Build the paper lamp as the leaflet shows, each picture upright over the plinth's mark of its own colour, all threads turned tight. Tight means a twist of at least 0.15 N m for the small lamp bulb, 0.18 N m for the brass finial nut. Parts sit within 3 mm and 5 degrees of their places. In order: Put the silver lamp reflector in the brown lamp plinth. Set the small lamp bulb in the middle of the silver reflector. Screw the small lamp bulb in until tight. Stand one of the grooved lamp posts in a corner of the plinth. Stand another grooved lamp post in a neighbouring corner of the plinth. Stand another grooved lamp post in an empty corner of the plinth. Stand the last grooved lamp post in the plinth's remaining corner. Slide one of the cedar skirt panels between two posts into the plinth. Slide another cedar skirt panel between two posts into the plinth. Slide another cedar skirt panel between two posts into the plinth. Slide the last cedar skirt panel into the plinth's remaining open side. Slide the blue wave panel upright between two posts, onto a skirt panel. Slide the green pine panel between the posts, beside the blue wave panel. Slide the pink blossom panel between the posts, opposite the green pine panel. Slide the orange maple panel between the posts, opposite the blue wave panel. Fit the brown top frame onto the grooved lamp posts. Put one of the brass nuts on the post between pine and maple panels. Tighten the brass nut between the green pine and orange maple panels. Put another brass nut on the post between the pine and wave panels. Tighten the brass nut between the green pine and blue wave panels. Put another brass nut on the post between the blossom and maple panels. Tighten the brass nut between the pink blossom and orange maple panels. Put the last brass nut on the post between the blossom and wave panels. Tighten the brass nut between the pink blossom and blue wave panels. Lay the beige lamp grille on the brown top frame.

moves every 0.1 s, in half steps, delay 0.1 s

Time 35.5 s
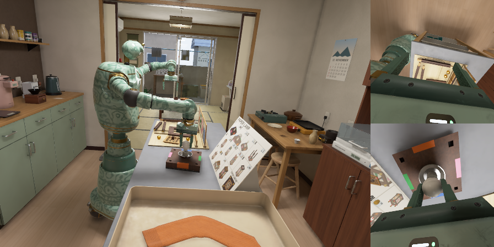C517 R507617512500600500403500525043e436553506 L467574726500600500600500503110e409529768

R500500497499612499500
R500500497499612499500
R499500499499610499500
R499500499499610499500
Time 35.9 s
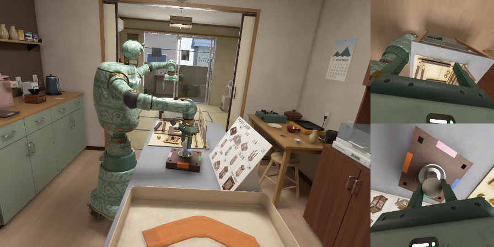C517 R508617511500600500451500587043e436555507 L467574726500600500600500503110e409529768

R499500499499604499500
R499500499499566499500
R499500499500526500500
hold
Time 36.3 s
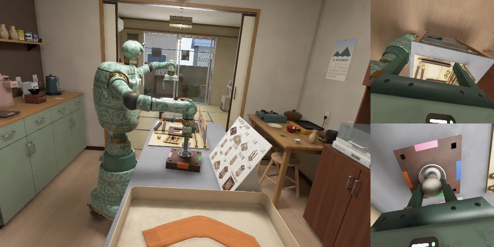C517 R508617511500600500508500600043e436557507 L467574726500600500600500503110e409529768

hold
R499500499500500500512
hold
hold
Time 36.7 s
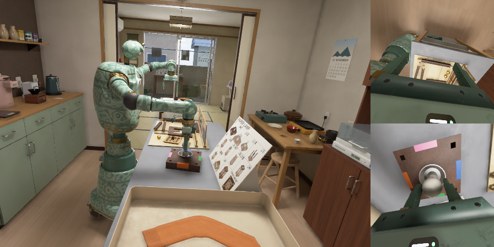C517 R507617511500600500509500600055e436557507 L467574726500600500600500503110e409529768

hold
R500498500500490500500
R501498501499452499500
R501498501499410499500
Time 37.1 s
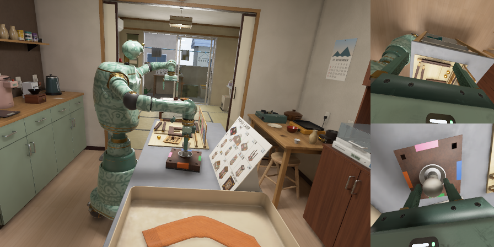C517 R508617511500600500502500600055e436557507 L467574726500600500600500503110e409529768

R499498501500388500500
R499498501500382500500
R499498501500380500500
R497500500500380500500
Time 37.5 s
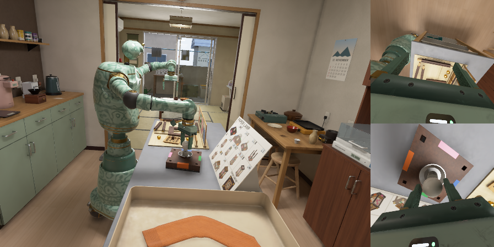C517 R508617511501600500430501571055e436555506 L467573726500600500600500503110e409529768

R499500499500380500500
R499498499500382500500
R499498501500382500500e501484499
R499498501499382499500
